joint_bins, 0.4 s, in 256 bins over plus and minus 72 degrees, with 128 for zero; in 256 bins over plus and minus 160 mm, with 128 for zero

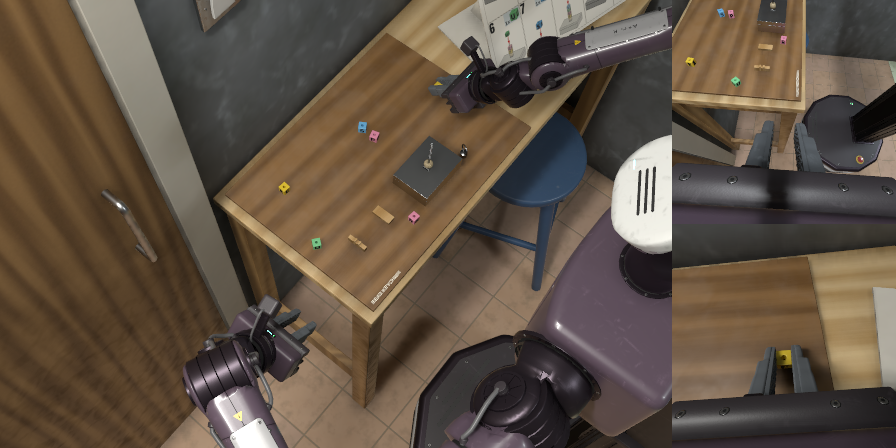R joints 91 73 -122 112 -16 -34 -71, 560 -317 24, 72 -1 -69, -1 -100 0, 16. L joints 51 83 -44 108 -77 39 30, 413 267 171, 0 -71 -70, -100 1 0, 22. Torso joints 691. Base. Camera 110 508 1361, 28 -31 -91, -77 -64 -2

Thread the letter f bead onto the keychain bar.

134 132 134 137 114 125 134 28 128 128 128 128 128 128 128 52 128 128 128 128
